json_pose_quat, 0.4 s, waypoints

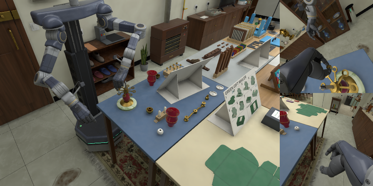R 548 -361 152, 7 40 -91, 98 -20 -1, 24, tips 15 19 124, 15 74 125, 7 44 74, -10 40 66, -21 39 59. L 478 -87 182, 3 -3 -100, -15 99 -4, 1, tips 15 -35 124, 16 -58 125, 7 -45 63, -10 -43 56, -22 -42 51. Base. Camera 1230 -719 917, -52 58 -63, 75 66 0
{"right": {"position": [0.548, -0.361, 0.152], "rotation": [0.135, -0.759, -0.618, -0.157], "gripper": 0.024, "thumb": [0.015, 0.019, 0.124], "index": [0.015, 0.074, 0.125], "middle": [0.007, 0.044, 0.074], "ring": [-0.010, 0.040, 0.066], "little": [-0.021, 0.039, 0.059]}, "left": {"position": [0.478, -0.087, 0.182], "rotation": [0.012, -0.075, 0.997, -0.018], "gripper": 0.001, "thumb": [0.015, -0.035, 0.124], "index": [0.016, -0.058, 0.125], "middle": [0.007, -0.045, 0.063], "ring": [-0.010, -0.043, 0.056], "little": [-0.022, -0.042, 0.051]}, "base": [0.000, 0.000, 0.000]}

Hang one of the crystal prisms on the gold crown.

{"right": {"rotation": [0.134, -0.759, -0.617, -0.158], "middle": [0.007, 0.043, 0.074], "ring": [-0.010, 0.040, 0.065], "little": [-0.021, 0.040, 0.059]}, "left": {"position": [0.477, -0.087, 0.149], "gripper": 0.000, "thumb": [0.018, -0.051, 0.119], "index": [0.019, -0.043, 0.120], "ring": [-0.010, -0.044, 0.056]}}
